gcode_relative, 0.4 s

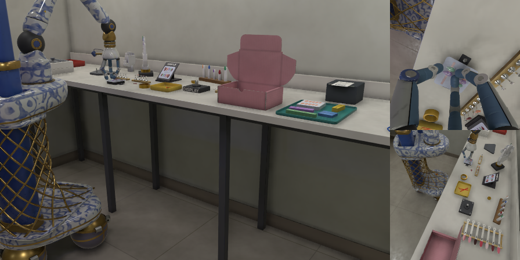R 387 -212 838, 0 0 -100, 91 -42 0, 18, tips 0 -34 146, 8 4 147, -7 4 147. Base. Camera -1387 -1100 1153, 92 23 -30, 24 -97 -1

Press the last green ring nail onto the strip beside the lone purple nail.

G91 G1 X4.9 Y-2.0 Z4.9 A-1.3 B-3.1 C0.0 S17.0
